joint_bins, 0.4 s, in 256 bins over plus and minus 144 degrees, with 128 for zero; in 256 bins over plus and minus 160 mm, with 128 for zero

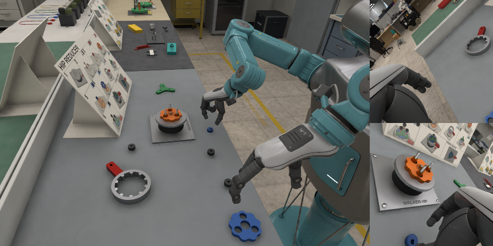R joints 126 37 -103 123 78 -108 134, 500 -205 906, 0 0 -100, 59 -81 0, 20, tips 15 21 124, 15 70 125, 6 44 74. L joints 125 52 -72 111 80 -97 57, 540 232 1061, 1 0 -100, -100 0 -1, 96, tips 15 12 123, 21 -106 124, 4 -106 125. Torso joints 156. Base. Camera 750 490 1409, -18 -79 -58, -98 19 3

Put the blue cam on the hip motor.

128 128 127 128 128 129 128 54 128 129 128 128 129 128 129 128 128 128 128 128 128 128 128 128 255 128 128 128 128 128 128 128 128 128 128 128 128 128
